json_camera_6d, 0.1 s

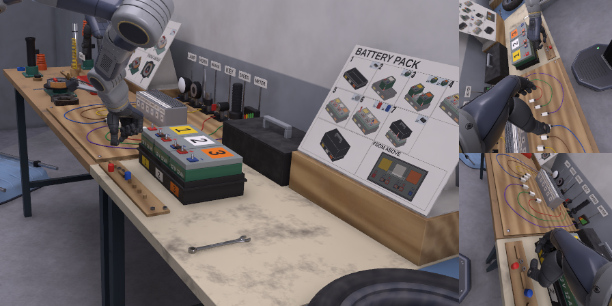R -286 -21 1425, -6 94 33, 20 -31 93, 6, tips 18 32 106, 18 62 108, 7 44 74, -10 40 66, -21 39 60. L -409 -288 1642, -24 84 48, -68 -50 54, 85, tips 15 3 124, 21 -97 125, 4 -97 125, -12 -98 122, -27 -94 107. Base. Camera 534, 6 -94 -32
{"right": {"position": [-0.286, -0.021, 1.425], "rotation": [-0.977, -0.122, 0.172, 0.202, -0.307, 0.930], "gripper": 0.006, "thumb": [0.018, 0.032, 0.106], "index": [0.018, 0.062, 0.108], "middle": [0.007, 0.044, 0.074], "ring": [-0.010, 0.040, 0.066], "little": [-0.021, 0.039, 0.060]}, "left": {"position": [-0.409, -0.288, 1.642], "rotation": [-0.695, 0.197, -0.691, -0.678, -0.500, 0.539], "gripper": 0.085, "thumb": [0.015, 0.003, 0.124], "index": [0.021, -0.097, 0.125], "middle": [0.004, -0.097, 0.125], "ring": [-0.012, -0.098, 0.122], "little": [-0.027, -0.094, 0.107]}, "base": [0.000, 0.000, 0.000]}

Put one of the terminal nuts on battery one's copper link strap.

{"right": {"position": [-0.287, 0.006, 1.434], "rotation": [-0.992, -0.094, 0.085, 0.111, -0.320, 0.941], "gripper": 0.006, "thumb": [0.018, 0.031, 0.106], "index": [0.018, 0.062, 0.108], "middle": [0.007, 0.044, 0.074], "ring": [-0.010, 0.040, 0.066], "little": [-0.021, 0.039, 0.059]}, "left": {"position": [-0.409, -0.288, 1.642], "rotation": [-0.695, 0.197, -0.691, -0.678, -0.499, 0.539], "gripper": 0.085, "thumb": [0.015, 0.003, 0.124], "index": [0.021, -0.097, 0.125], "middle": [0.004, -0.097, 0.125], "ring": [-0.012, -0.098, 0.122], "little": [-0.028, -0.097, 0.106]}, "base": [0.000, 0.000, 0.000]}
